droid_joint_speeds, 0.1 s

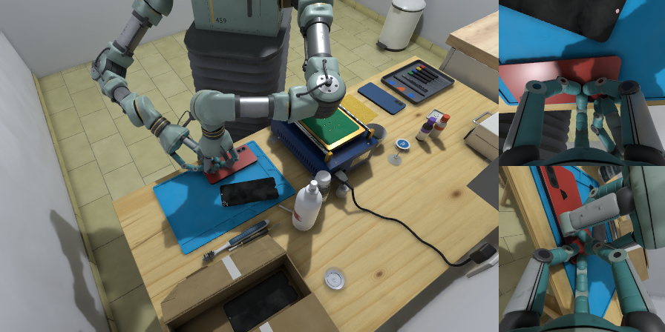R joints 40 37 -57 106 -116 46 -156, 501 -6 28, 29 84 -47, 91 -8 42, 9, tips 0 -13 147, 11 6 147, -11 6 146. L joints 74 18 -83 94 -142 113 19, 488 37 12, 0 0 -100, 94 -33 0, 5, tips 0 11 132, 9 -5 133, -8 -5 133. Torso joints 266. Camera 982 256 730, -57 -15 -81, -22 98 -2

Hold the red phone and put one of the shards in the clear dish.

[0.00, 0.00, 0.00, 0.00, -0.01, 0.00, 0.01, 0.89, 0.000, 0.000, 0.000, 0.000, 0.000, 0.000, 0.000, 0.009, 0.000, 0.04, 0.23, 0.11, 0.42, -0.07, -0.06, 0.14, 1.00, 0.000, 0.000, 0.000, 0.000, 0.000, 0.000, 0.000, 0.000, 0.000, 0.000]
